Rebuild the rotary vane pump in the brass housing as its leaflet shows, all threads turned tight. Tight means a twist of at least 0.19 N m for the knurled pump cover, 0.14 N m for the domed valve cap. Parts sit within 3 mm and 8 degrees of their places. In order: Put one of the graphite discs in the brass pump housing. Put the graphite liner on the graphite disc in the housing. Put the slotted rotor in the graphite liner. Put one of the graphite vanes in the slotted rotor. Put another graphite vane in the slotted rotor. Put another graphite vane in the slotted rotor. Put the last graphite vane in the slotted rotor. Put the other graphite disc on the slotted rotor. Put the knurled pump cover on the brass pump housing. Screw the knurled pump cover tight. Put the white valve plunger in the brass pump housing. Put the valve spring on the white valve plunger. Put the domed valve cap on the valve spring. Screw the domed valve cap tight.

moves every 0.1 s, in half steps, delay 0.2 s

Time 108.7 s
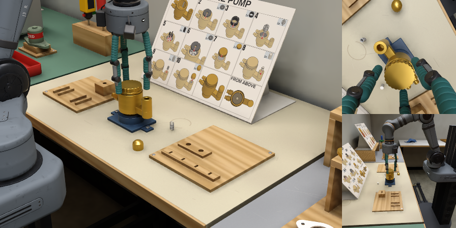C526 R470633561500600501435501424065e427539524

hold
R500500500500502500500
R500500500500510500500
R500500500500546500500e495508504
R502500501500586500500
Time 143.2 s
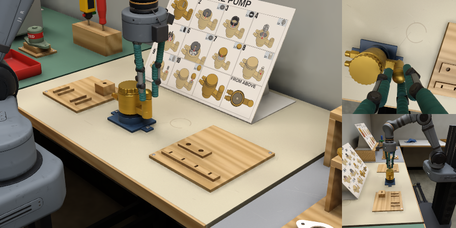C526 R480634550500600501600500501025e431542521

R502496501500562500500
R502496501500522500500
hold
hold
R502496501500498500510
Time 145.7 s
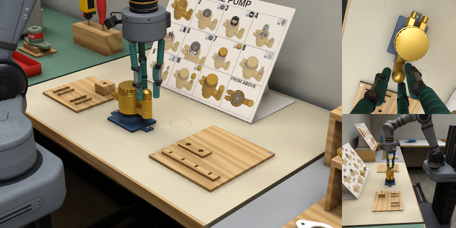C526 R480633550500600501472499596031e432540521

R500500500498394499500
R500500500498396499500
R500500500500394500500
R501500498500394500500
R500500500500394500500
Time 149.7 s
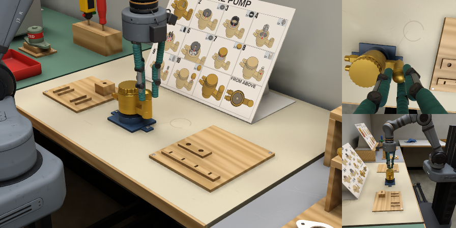C526 R480634550500600500600500491025e431542521

R502498501500560500500
R502498501500522500500
hold
hold
R502498501500498500510
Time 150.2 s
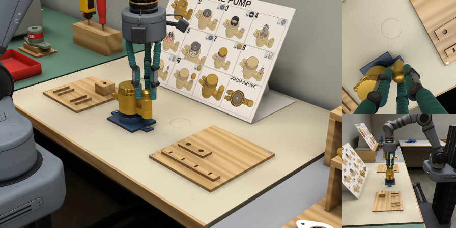C526 R480634550500600500579500438025e430543521

R502498501500498500506
hold
R500500500500500500500
R498500499500492500500
R497500500500454500500
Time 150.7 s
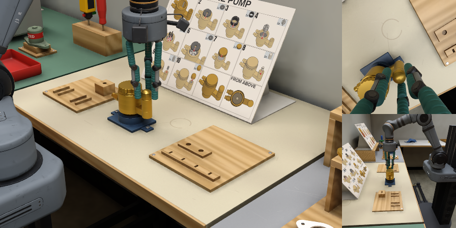C526 R480633550500600500579500439031e431543521

R499500502500414500500
R500500500500394500500
R501500498500390500500
R500500500500390500500
R500500500500390500500e498500499
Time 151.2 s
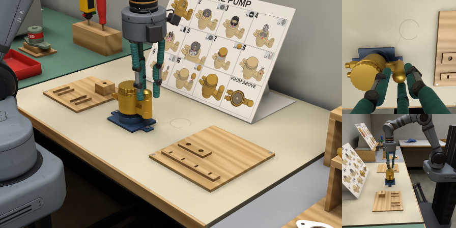C526 R480633550500600501600500498031e431542521

R500500500500390500500
R498500499500392500500
R501500498500390500500
R500500500500390500500
R500500500500392500500
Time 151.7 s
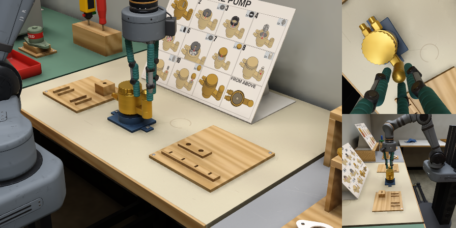C526 R480633550500600500553500585031e431541521

R500500500500392500500
R500500500500390500500
R500500500500392500500e500500500
R500500500500392500500
R500500500500392500500
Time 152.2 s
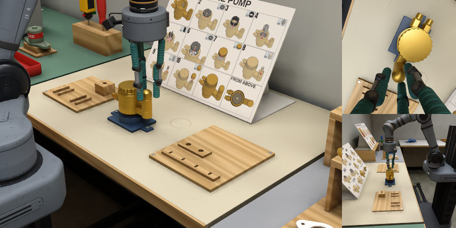C526 R480633550500600500464500593031e432540521

R500500500500390500500
R500500500500390500500
R500500500500392500500
R500500500500390500500
R500502500500390500500e502502501
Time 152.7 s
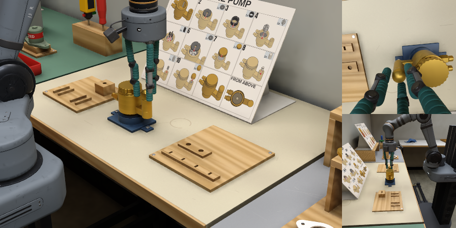C526 R480633550500600500400500508031e432539520

R500500500500400500500
R498500499500438500500
hold
hold
hold
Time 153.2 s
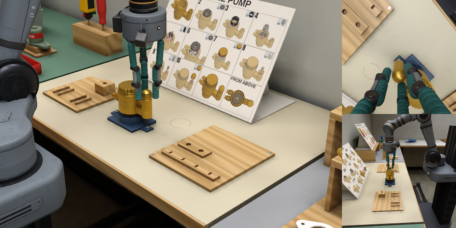C526 R480633550500600501425500434031e433538520

R500500500498500499487
hold
R499500502500502500500
R499500502500510500500
R500500500500546500500
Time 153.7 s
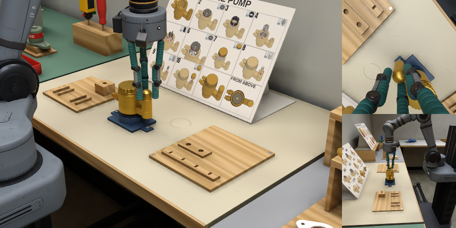C526 R480634550500600500425500434026e433538520

R500498500500584500500
R500498500502604501500
R500498500502608501500
R500498500500608500500
R502498501500608500500
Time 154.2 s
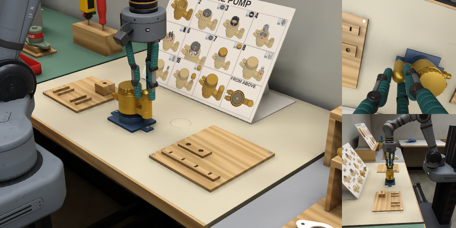C526 R480634550500600500400500492025e432539520

R502498501502608501500
R502498501502608501500
R502498501500606500500
R502498501500608500500
R502498501500608500500
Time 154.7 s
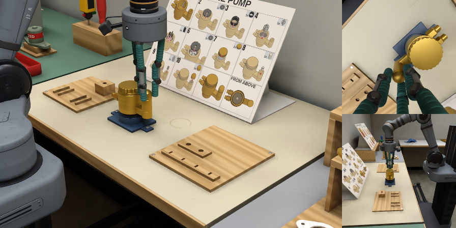C526 R480634550500600500440500580025e432540521

R502498501500608500500e492508501
R502498501500606500500
R502498501501606498500
R502498501501606498500
R502498501500606500500
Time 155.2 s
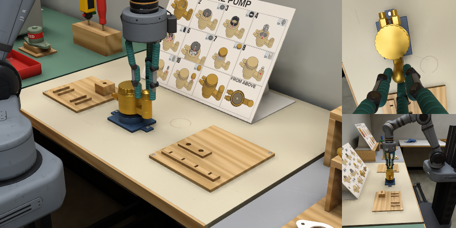C526 R480634550499600500536500593025e432541521

R502498501500606500500
R502498501500608500500
R502498501500608500500
R502496501500604500500
R502496501500580500500
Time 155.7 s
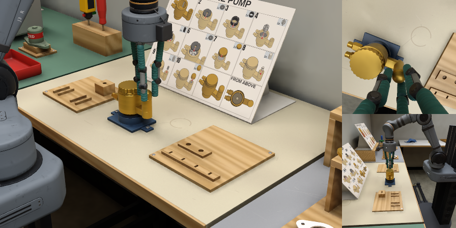C526 R480634550500600501598500519025e431542521

R502496501500556500500
R502496501500544500500
R502496501500544500500
R502496501500544500500
R502498501501540498500
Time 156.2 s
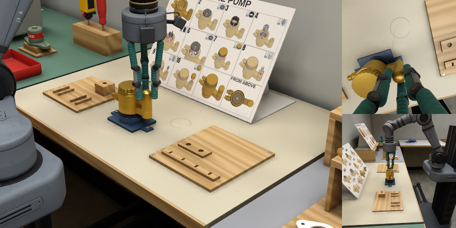C526 R480634550500600500591500458025e431542521

R502498501501524498500
Re494508498
R502498501500502500500
R502498501500500500504
R502498501500500500500
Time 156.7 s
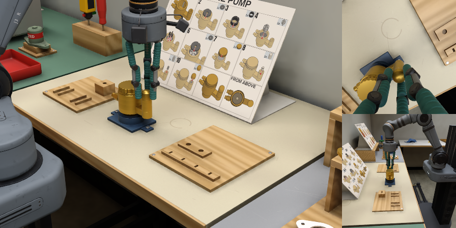C526 R480634550500600500579500439024e430543521

R502498501500502500500
R502498501500514500500
R502498501500524500500
R502498501501518498500
hold
hold
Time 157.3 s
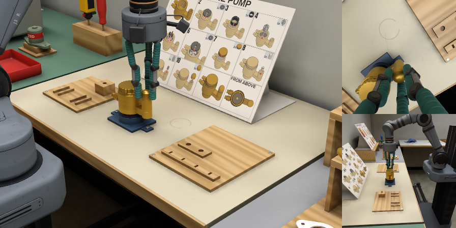C526 R480634550500600500573500432025e430544521

R502498501500502500510
R502498501500502500507
hold
hold
hold
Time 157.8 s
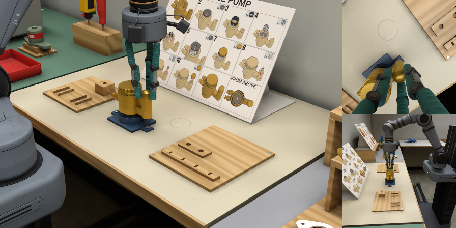C526 R480634550500600500571500430027e430544521

hold
R498486499
R498468499501498498505
R500454500506488495500
R500450503511474488511
R502456501514466485500
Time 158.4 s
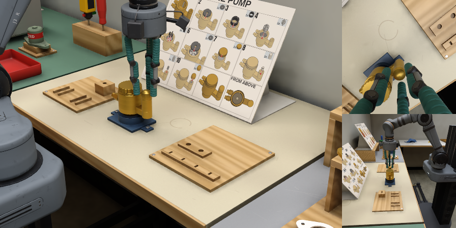C526 R480630550501600501571500430033e429543520

R500464503516462482510
R502466504516460479500
R502466504514460478510
R503468502512462477500
R503468502514462475510
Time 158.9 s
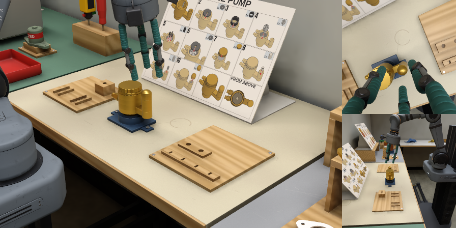C526 R480619551513598516589496455050e418537513

R500468503512464474500
R500466503510464473509
R500466503509464472500
R503470502506468472500
R502482501503482482500
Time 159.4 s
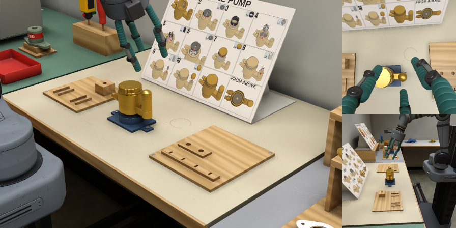C526 R481609552527590534596476487067e406535505

hold
R500500500500498500500
hold
R500500500
hold
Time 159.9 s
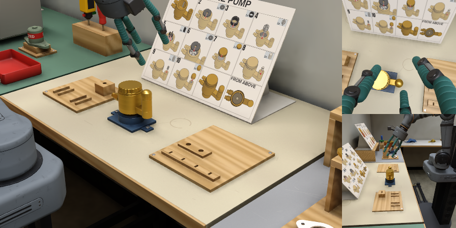C526 R481605552533585542593464501070e401534503

hold
hold
R499502502
hold
hold
hold
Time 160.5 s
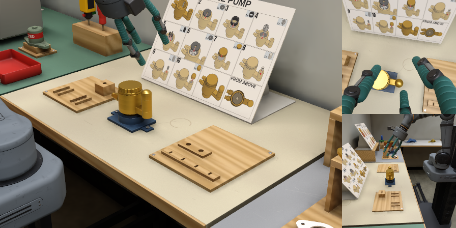C526 R481605552533585542593464501070e401534503

hold
hold
hold
hold
hold
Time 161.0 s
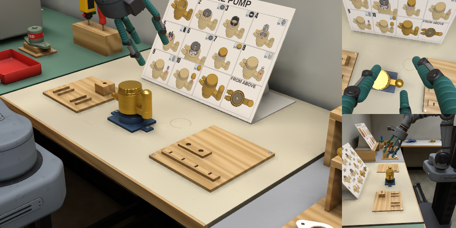C526 R481605552533585542593464501070e401534503

hold
hold
hold
hold
hold
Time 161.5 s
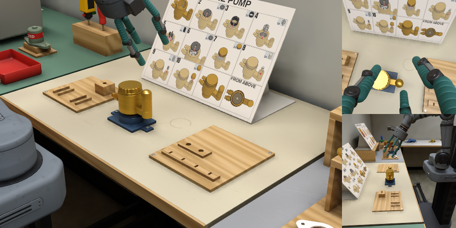C526 R481605552533585542593464501070e401534503

done
